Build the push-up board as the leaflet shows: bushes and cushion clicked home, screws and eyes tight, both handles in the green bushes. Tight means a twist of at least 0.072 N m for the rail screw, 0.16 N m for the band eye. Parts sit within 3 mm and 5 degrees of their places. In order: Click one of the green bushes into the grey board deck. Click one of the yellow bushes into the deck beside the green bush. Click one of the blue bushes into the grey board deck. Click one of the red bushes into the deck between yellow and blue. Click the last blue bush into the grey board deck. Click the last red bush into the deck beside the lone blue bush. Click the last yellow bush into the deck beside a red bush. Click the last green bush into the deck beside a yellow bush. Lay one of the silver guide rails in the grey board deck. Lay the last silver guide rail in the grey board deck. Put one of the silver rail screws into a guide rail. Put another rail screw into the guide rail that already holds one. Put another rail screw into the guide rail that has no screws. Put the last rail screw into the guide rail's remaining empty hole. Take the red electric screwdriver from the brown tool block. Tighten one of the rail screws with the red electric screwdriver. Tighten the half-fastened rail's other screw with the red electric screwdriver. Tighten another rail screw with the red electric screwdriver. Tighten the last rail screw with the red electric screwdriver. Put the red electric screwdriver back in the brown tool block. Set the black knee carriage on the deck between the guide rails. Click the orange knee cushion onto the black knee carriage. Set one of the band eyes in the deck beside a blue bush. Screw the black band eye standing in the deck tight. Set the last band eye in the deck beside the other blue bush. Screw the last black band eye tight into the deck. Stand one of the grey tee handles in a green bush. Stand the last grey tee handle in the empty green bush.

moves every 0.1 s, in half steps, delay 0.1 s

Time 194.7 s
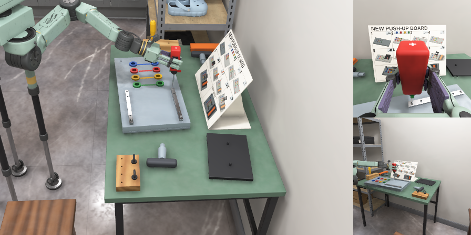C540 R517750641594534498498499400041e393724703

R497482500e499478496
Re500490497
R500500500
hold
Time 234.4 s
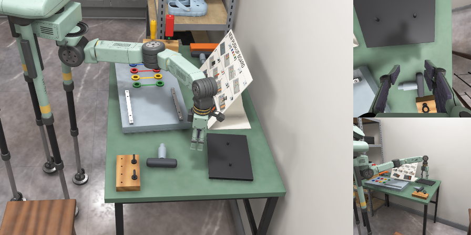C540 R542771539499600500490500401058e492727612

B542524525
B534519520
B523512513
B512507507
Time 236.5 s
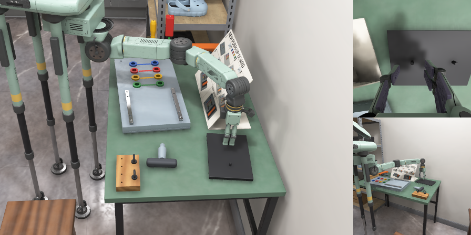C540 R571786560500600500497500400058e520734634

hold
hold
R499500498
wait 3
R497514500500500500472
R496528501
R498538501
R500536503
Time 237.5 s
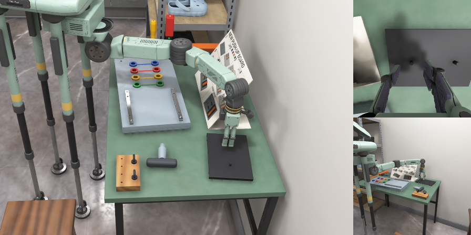C540 R570788560500600500497500400053e520735635

R500522500
hold
hold
hold
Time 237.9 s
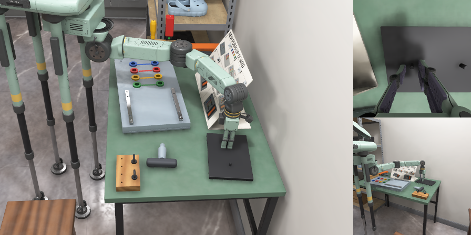C540 R570793560500600500497500400030e521737635

R500500500500500500470
hold
hold
hold
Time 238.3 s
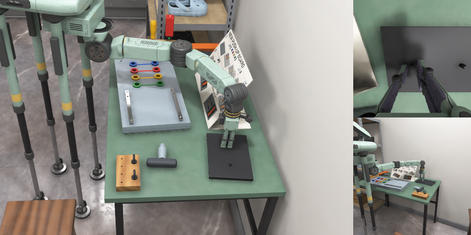C540 R570793560500600500497500400019e521737635

hold
hold
hold
hold
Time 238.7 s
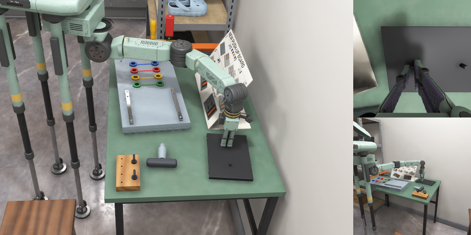C540 R570793560500600500497500400010e521737635

R500492500
R500474500
R494450502
R487428506500502500500
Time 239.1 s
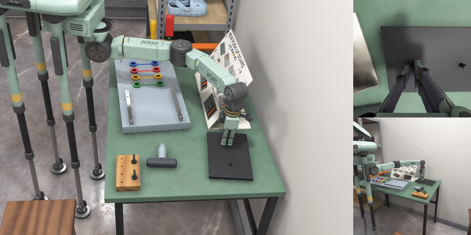C540 R570790560500600500497500400009e521736635

R475428513498510501500
R466448518498524501500
R457472523498534501500
R449484527498538501500
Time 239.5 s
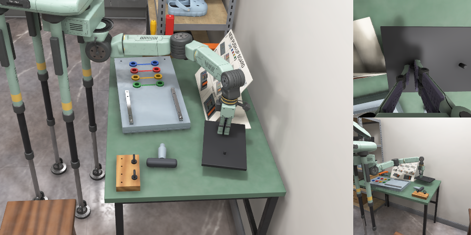C540 R564778563500600501486500401009e521730639

R442488528498538501500
R439488530500538500500
R439490530500538500500
R439490533498540501500
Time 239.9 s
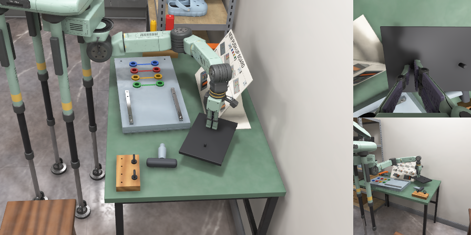C540 R551776569501600501457501410009e521729653

R441490532500538503500
R441490529500538503500e493492545
R441490529500538503500e491478542
R439490530498538501500e489480543
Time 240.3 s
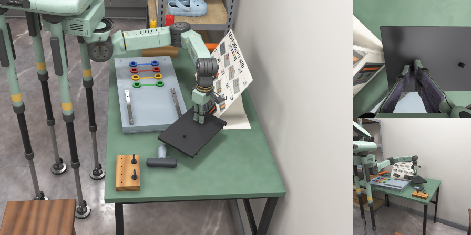C540 R540774575500600500436501423009e520728661

R438490532498538501500e491494542
R439490530500538503500
R439490530500538503500
R441490529500536503500
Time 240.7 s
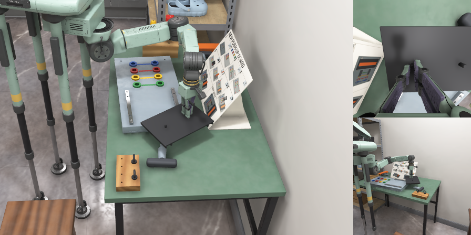C540 R528773582500600501418501443009e518726669

R441490529498538501500e489492533
R439490530498538501500e483472535
R441488532500538503500e483474535
R441488532500538503500
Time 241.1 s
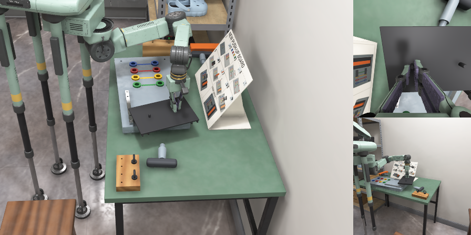C540 R514771589501600500404501471009e515722678

R454492523500530503500
R478496511
hold
hold
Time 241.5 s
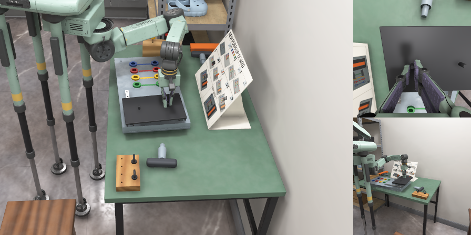C540 R508770592500600500401500484009e514722681

hold
hold
B499502500
B498509500
R498498501 B495519500
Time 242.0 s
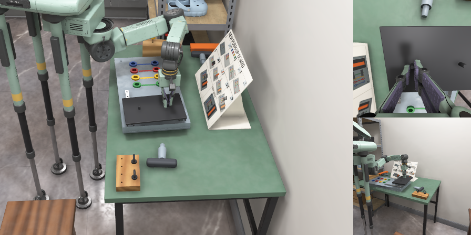C540 R508770592500600500401500483009e514722681

B493528501
B492533501
B492535501
B493533500
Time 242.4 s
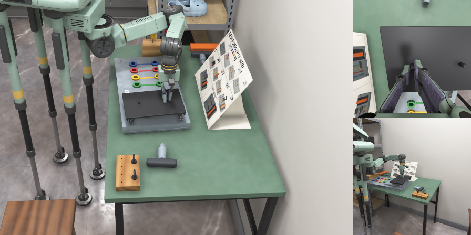C540 R507770603500600500401500483009e513722692

B494527500
B496518500
hold
hold
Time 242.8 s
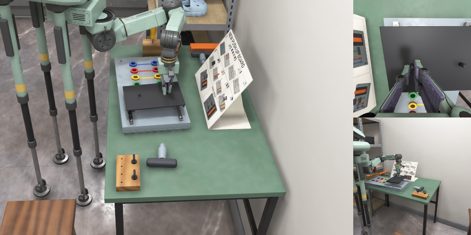C540 R507770615500600500401500483009e512722704

hold
hold
hold
hold
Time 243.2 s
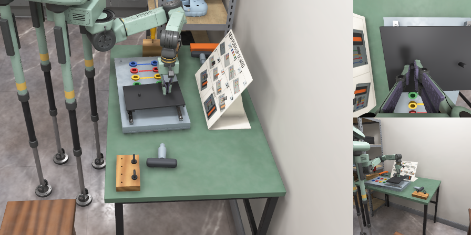C540 R507770614500600500401500483009e512722703

hold
R500526503
R501552504
R501546504
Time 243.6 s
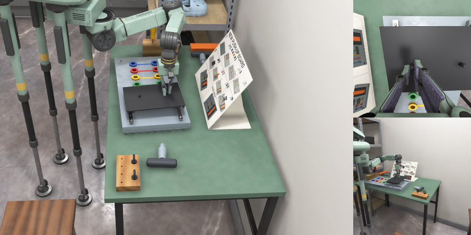C540 R507773615500600500401500483009e512723704

R501518502
hold
hold
R498506501501502502500
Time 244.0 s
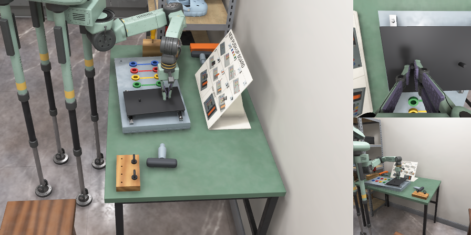C540 R507778615500600500401500483009e513726705

R497514500503502503500
R497516500
R499512498501500502500
hold
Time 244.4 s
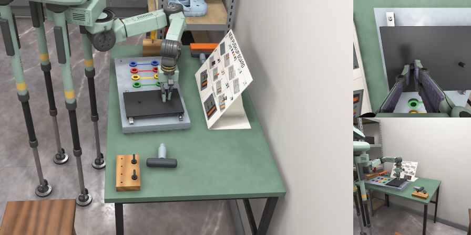C540 R507781615499600502401499484009e513727704

R500500500
hold
hold
R500504500
R500508500
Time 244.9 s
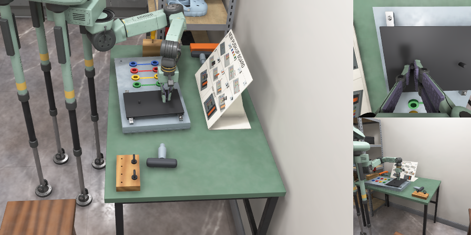C540 R507781615499600502401499484009e513727704

R500508500
hold
hold
R500502500502500499540
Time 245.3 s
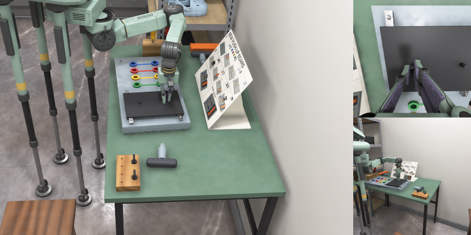C540 R507782615499600502401499484009e513728704

R500500500502500499540
R500498500500500500540
R500494500500500500540
R500476500500500500540
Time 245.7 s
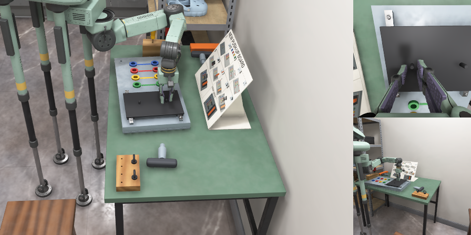C540 R507782615499600502401499484029e513728704

R498454501500500500539
R493432519499492498500
R487422537499484498500
R483418545500478500500
